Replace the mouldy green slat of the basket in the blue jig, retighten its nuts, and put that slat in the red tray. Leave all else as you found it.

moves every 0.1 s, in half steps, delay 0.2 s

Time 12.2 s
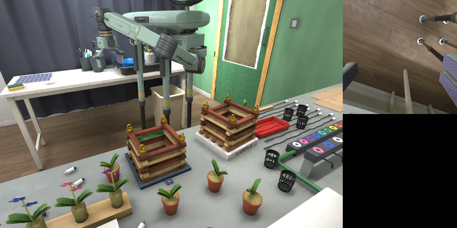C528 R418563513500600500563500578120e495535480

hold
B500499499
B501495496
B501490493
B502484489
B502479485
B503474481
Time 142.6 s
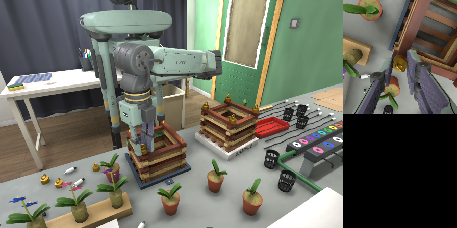C528 R480587360500600500559500581022e536545429

R500500500500380500500
R500500500500384500500e496484506
R500500500500382500500e498490502
R500500500500384500500e502504498
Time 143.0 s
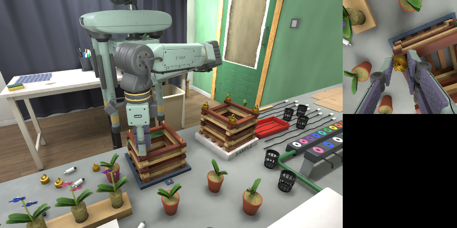C528 R480587360500600500480500598022e535538432

R500500500500382500500e500498500
R500500500500380500500e502510496
R500500500500380500500
R500500500500382500500e500500500
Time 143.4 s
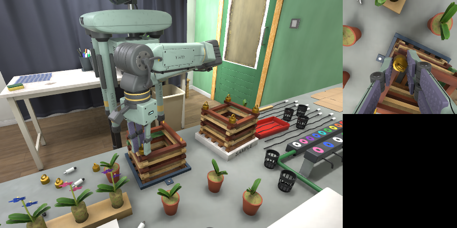C528 R480587361500600500415500553022e535537432

R502500500500382500500e500500500
R502500500500382500500e502508498
R502500500500380500500e500502500
R502500500500382500500e498494502
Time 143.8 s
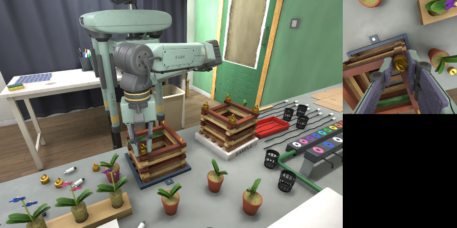C528 R480587361500600500404500473022e535537432

R502500500500384500500e500498500
R502500500500382500500e500498500
R502498500500382500500e500504498
R502498500500380500500
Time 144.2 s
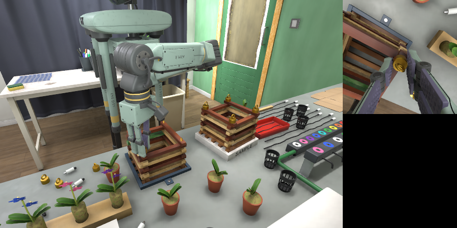C528 R480587361500600500447500415022e535537432

R500496500500384500500e490474507
R500496500502392500500
R500498500500428500500
R502498500500470500500
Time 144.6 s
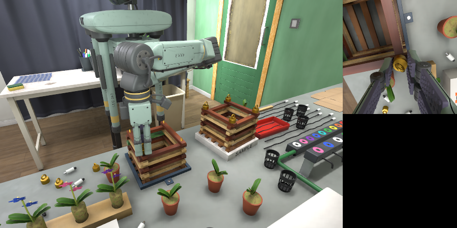C528 R480586361500600500535500406022e534535433

hold
R500500500
R500496500
R500476500500510500500
R498450500500520500500
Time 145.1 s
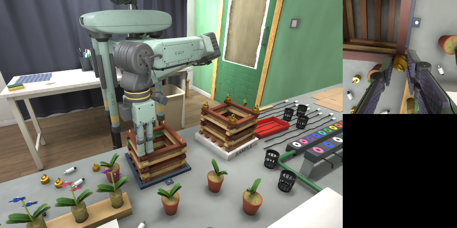C528 R480586361500600500555500417022e533532434

R486430499500534500500
R469424494500544500500
R439444489500548500500
R411472485500548500500
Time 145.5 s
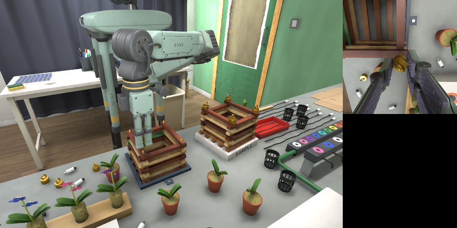C528 R479577361500600500544500410022e531529434

R386500481500548498500e445508430
R380522479500548500500
R378538479500548500500
R382546479498548500500
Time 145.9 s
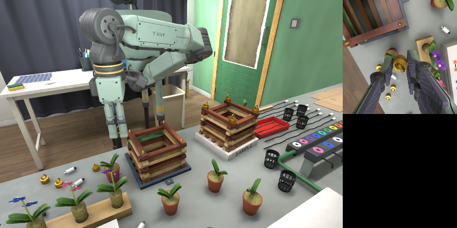C528 R466570358500600500516500401022e522528423

R382550479498548502500
R386554481498548502500
R388558480500548502500
R386562481500548500500
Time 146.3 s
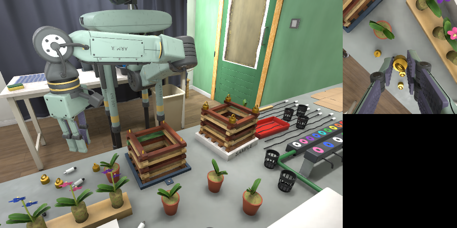C528 R438579353501600500477501403022e508533408

R392568480498548500500
R398574482498548502500
R419582486498548502500e439556464
R441586488498546502500
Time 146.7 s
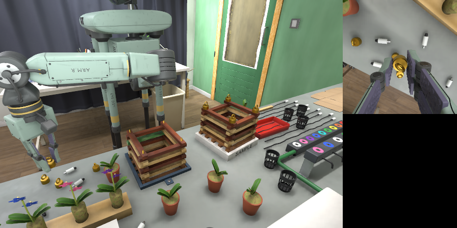C528 R415591349501600501445501416022e491540397

R469584494498538502500
R490576497498528502500
R502556500500516500500
R502534500500506500514
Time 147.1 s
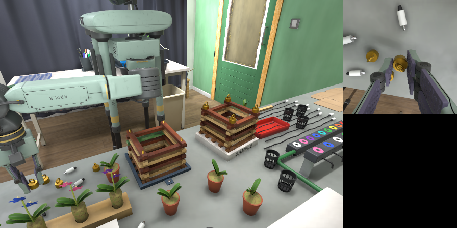C528 R402608347500600500422500438022e481551391

R500514500
hold
hold
hold
